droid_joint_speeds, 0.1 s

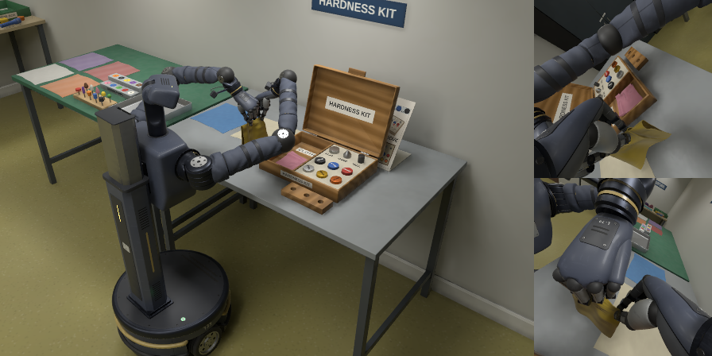R joints 101 26 -70 67 125 -97 -36, 525 -80 161, -21 -1 -98, -6 100 0, 0, tips 16 38 125, 16 53 126, 7 45 63, -10 43 56, -22 42 51. L joints 116 19 -84 96 109 -63 -8, 454 -85 161, 21 2 -98, -7 100 0, 0, tips 13 -38 125, 16 -53 126, 6 -45 63, -10 -43 56, -22 -42 51. Torso joints 447. Base. Camera -859 -1468 1123, 60 59 -55, 69 -72 -1

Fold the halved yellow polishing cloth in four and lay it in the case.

[-0.02, 0.09, 0.03, -0.11, -0.02, -0.13, -0.15, 1.00, 0.000, 0.000, 0.000, 0.000, 0.000, 0.000, 0.000, 0.000, 0.000, 0.000, 0.000, 0.000, 0.000, 0.000, 0.000, -0.03, -0.24, 0.00, -0.26, -0.05, 0.01, -0.02, 1.00, 0.000, 0.000, 0.000, 0.000, 0.000, 0.000, 0.000, 0.000, 0.000, 0.000, 0.000, 0.000, 0.000, 0.000, 0.000, -0.001, 0.000, 0.000, 0.00]
